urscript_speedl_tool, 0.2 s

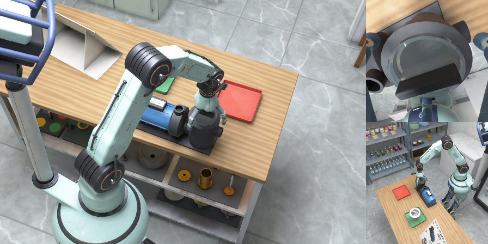R 117 1459 1035, -1 100 -1, 22 0 -98, 136, tips 0 -76 147, 66 38 146, -66 38 146. Base. Camera 1625, 2 82 57, 100 -2 0

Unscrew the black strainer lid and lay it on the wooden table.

speedl(in_tool([0.000, 0.000, 0.000, 0.00, 0.00, 0.00]), a=5)
rq_move(25)
set_thumb([0.000, 0.034, 0.002])
set_index([-0.030, -0.018, 0.002])
set_middle([0.025, -0.012, 0.002])
set_base([0.000, 0.000, 0.00])
